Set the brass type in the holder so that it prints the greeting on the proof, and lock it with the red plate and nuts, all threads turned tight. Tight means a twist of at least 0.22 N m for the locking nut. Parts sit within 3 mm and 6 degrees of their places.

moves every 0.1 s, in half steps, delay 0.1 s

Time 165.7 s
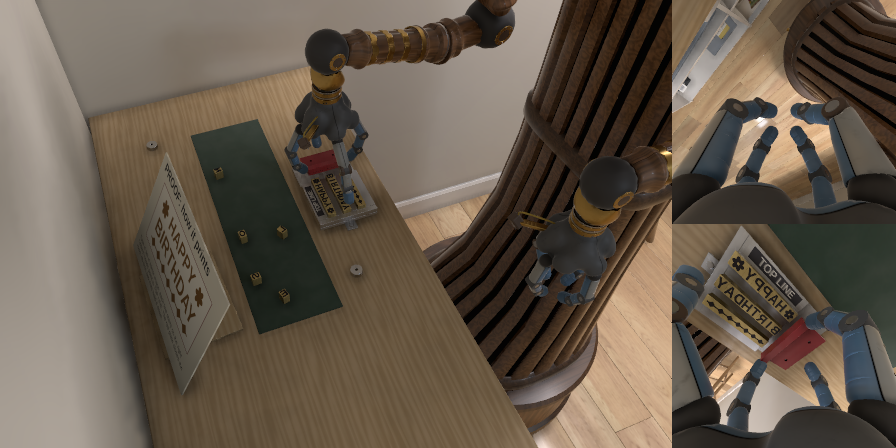C552 R496741486499600499464500593172t500371666i554500679m500563679r446500679e584689540 L606743407500600500458500591034t500527679i527500679m500473678r473500679e702658444

hold
hold
hold
hold
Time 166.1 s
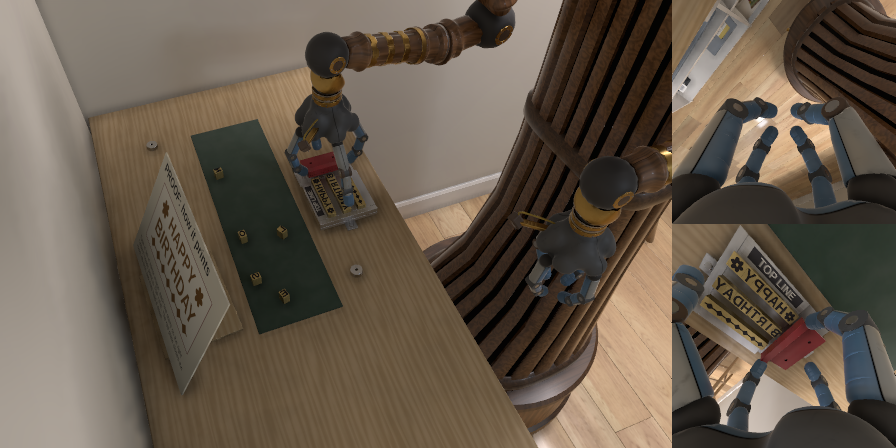C552 R496743486499600499463500593172t500371666i554500679m500563679r446500679e585689540 L606743407500600500458500591034t500527679i527500679m500473678r473500679e702658444

R501498499
hold
hold
hold
R500502500500502500500
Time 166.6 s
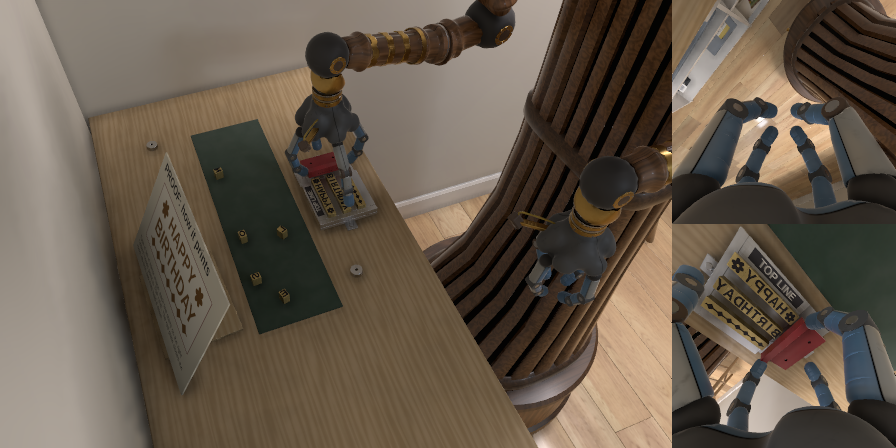C552 R496742486499600499463500593172t500371666i554500679m500563679r446500679e584689540 L606743407500600500458500591034t500527679i527500679m500473678r473500679e702658444

R500504500501502499500
R499504499
hold
R503502500
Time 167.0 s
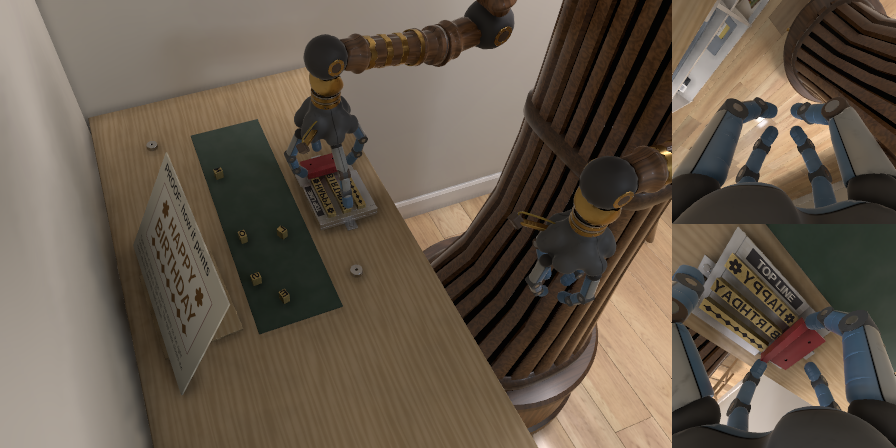C552 R496743486500600500464500593172t500371666i554500679m500563679r446500679e584689539 L606743407500600500458500591034t500527679i527500679m500473678r473500679e702658444

R504502501
R503502500
R499502499
R500502500
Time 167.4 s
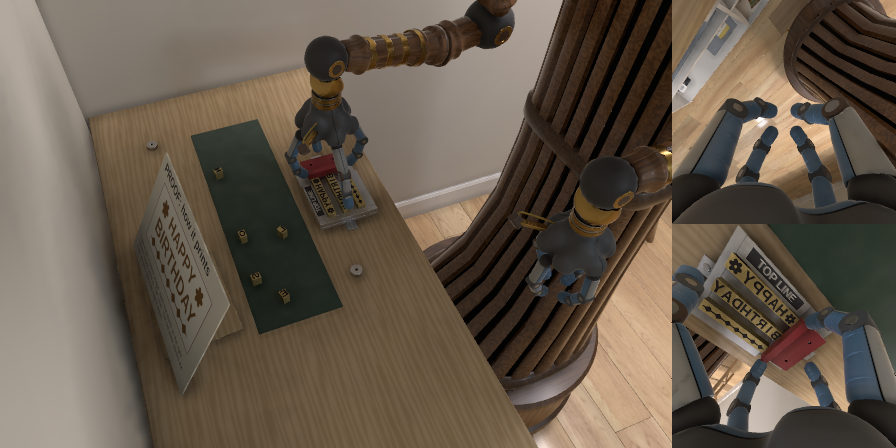C552 R496744486500600500464500593172t500371666i554500679m500563679r446500679e584689540 L606743407500600500458500591034t500527679i527500679m500473678r473500679e702658444

R503502503
R503502503
R500502503
hold
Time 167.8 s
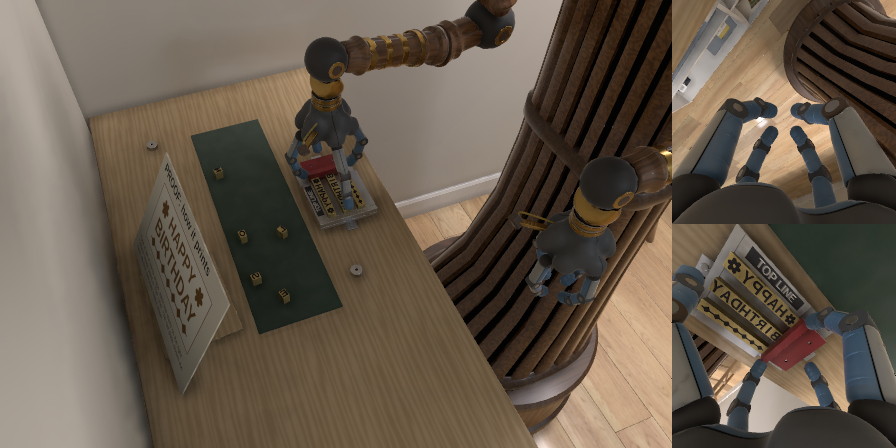C552 R496745486500600500464500593172t500371666i554500679m500563679r446500679e584689540 L606743407500600500458500591034t500527679i527500679m500473678r473500679e702658444

hold
hold
R500506500
R500512500
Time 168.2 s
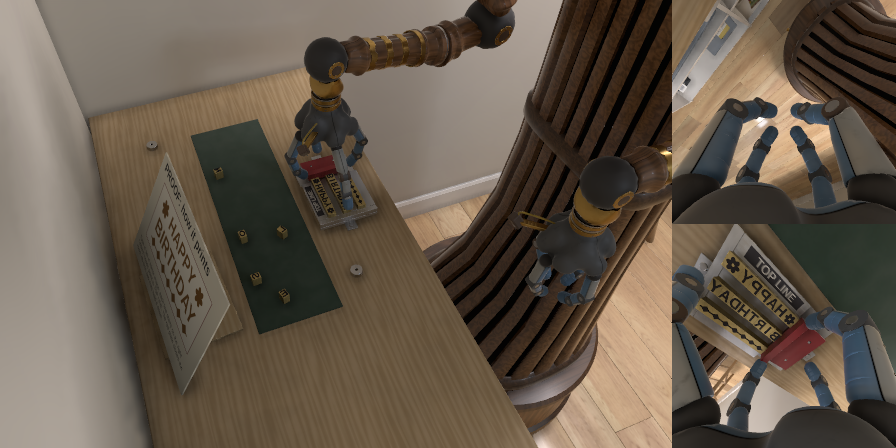C552 R496745486500600500464500593172t500371666i554500679m500563679r446500679e584689540 L606743407500600500458500591034t500527679i527500679m500473678r473500679e702658444

R501514499
R503512497
hold
R501502499
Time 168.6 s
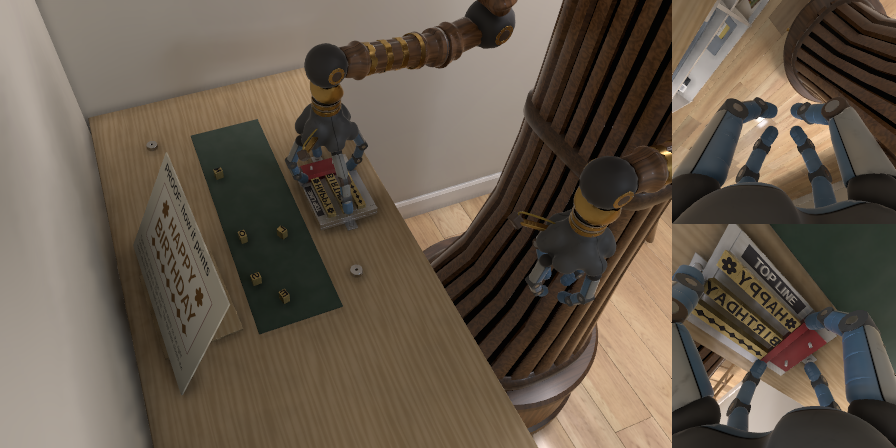C552 R496748486500600500464500593172t500371666i554500679m500563679r446500679e584689540 L606743407500600500458500591034t500527679i527500679m500473678r473500679e702658444

hold
hold
Rt500493497i513500500r487500500
Ri516500502r484500502
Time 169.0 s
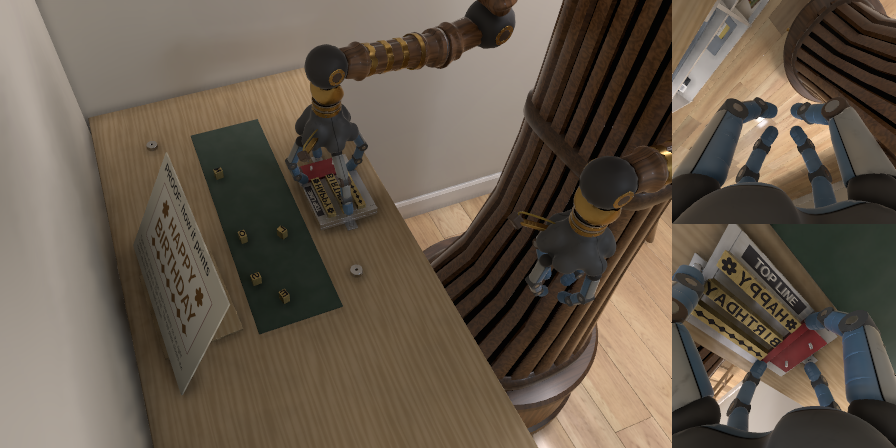C552 R496748486500600500464500593172t500371666i554500679m500563679r446500679e584689540 L606743407500600500458500591034t500527679i527500679m500473678r473500679e702658444

Rt500493497i517500502r483500502
Rt500493496i515500500r485500500
Rt500493496i509500498r491500498
Rt500493495i504500498r496500498
